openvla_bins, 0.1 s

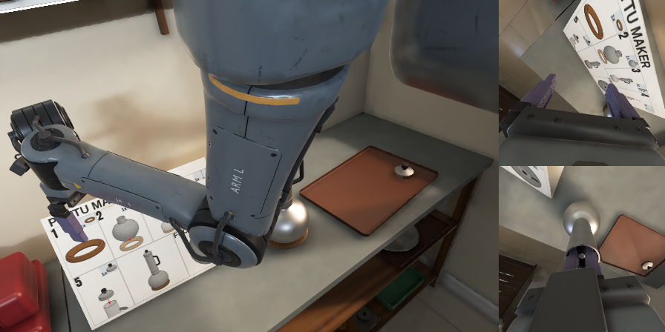R 75 -31 766, 12 82 57, 32 -57 76, 17. L -309 101 605, 10 79 60, 25 -60 76, 94. Base. Camera 712, -12 -81 -57

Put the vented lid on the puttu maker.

128 126 127 128 128 128 69 128 128 128 128 128 128 255 128 128 128
